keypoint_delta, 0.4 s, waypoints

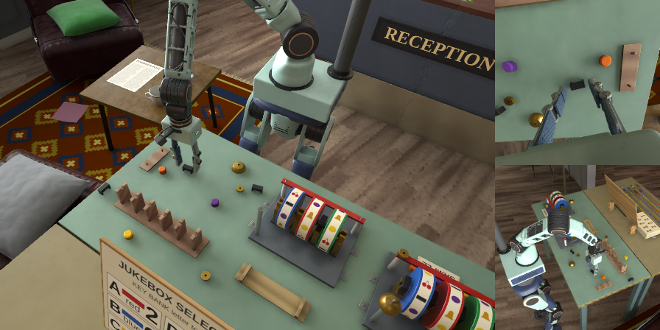R -153 813 694, 1 100 0, -92 1 38, 52. Base. Camera 855, 4 76 65, 100 -5 0

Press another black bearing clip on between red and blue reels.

R500516499499500500499500500 B500500500
